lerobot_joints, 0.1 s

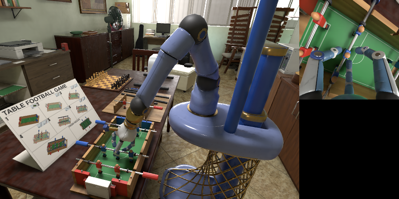R joints -69 39 -22 119 -9 7 150, 408 323 74, 38 7 -92, 5 -100 -6, 39, tips 0 -29 147, 23 13 146, -23 13 146. Torso joints 537. Base. Camera 131 840 620, 23 -86 -45, -96 -27 3
{"j1.pos": -69.2, "j2.pos": 38.9, "j3.pos": -22.5, "j4.pos": 119.2, "j5.pos": -9.3, "j6.pos": 7.2, "j7.pos": 150.5, "grip.pos": 27, "thumb_x.pos": 0.0, "thumb_y.pos": -29.3, "thumb_z.pos": 146.6, "index_x.pos": 22.8, "index_y.pos": 13.3, "index_z.pos": 146.0, "middle_x.pos": -23.3, "middle_y.pos": 13.3, "middle_z.pos": 146.2, "t1.pos": 536.8, "forward.pos": 0.0, "left.pos": 0.0, "turn_left.pos": 0.0}

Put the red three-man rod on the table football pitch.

{"j1.pos": -69.5, "j2.pos": 34.1, "j3.pos": -23.2, "j4.pos": 119.7, "j5.pos": -9.6, "j6.pos": 11.1, "j7.pos": 149.0, "grip.pos": 22, "thumb_x.pos": 0.0, "thumb_y.pos": -26.7, "thumb_z.pos": 146.2, "index_x.pos": 20.1, "index_y.pos": 11.3, "index_z.pos": 145.5, "middle_x.pos": -20.4, "middle_y.pos": 11.7, "middle_z.pos": 145.9, "t1.pos": 536.9, "forward.pos": 0.0, "left.pos": 0.0, "turn_left.pos": 0.0}
